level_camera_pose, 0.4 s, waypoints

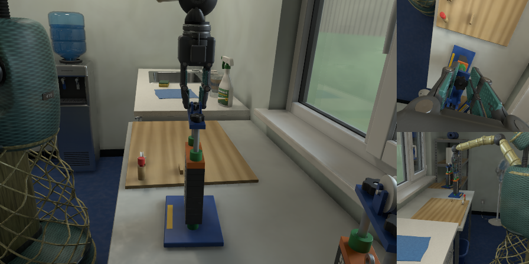R -2 180 711, 0 100 -1, 99 0 13, 27. Base. Camera 494, 1 35 94, 100 -4 0
R499545428500600499599500513027 B500500500

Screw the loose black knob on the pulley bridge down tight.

R503544427501600499576499435038
